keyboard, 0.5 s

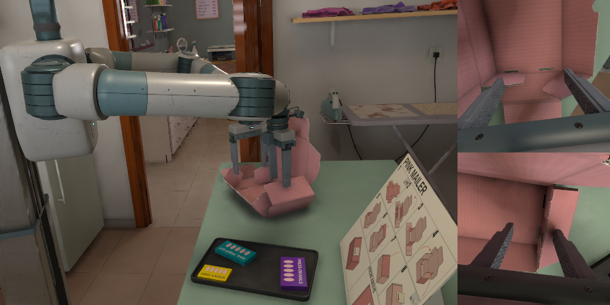R 133 502 1153, 2 100 -4, 39 -4 -92, 70. L 48 527 1332, 1 100 0, -89 1 -45, 104. Base. Camera 610, -2 33 94, 100 6 0

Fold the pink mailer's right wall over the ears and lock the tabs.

R> a6 r14 w10 L> a2 f3 s1
